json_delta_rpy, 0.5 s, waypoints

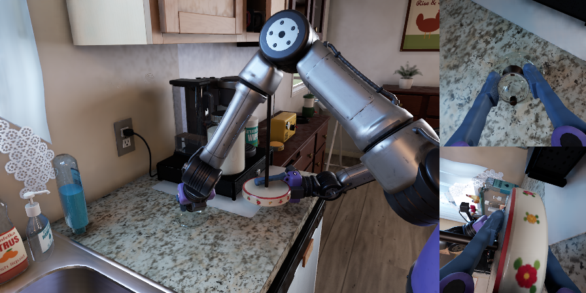R 495 346 78, 21 98 0, 0 0 -100, 26. L 473 555 71, 69 4 -72, 5 -100 0, 31. Camera -247 649 496, 91 -23 -34, -25 -97 -2

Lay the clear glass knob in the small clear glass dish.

{"right": {"position": {"x": -0.5, "y": -0.3, "z": 1.5}, "rotation": {"roll": -0.1, "pitch": 0.1, "yaw": 0.2}, "grip": 0.00}, "left": {"position": {"x": 14.6, "y": 0.4, "z": -25.7}, "grip": 0.21}}
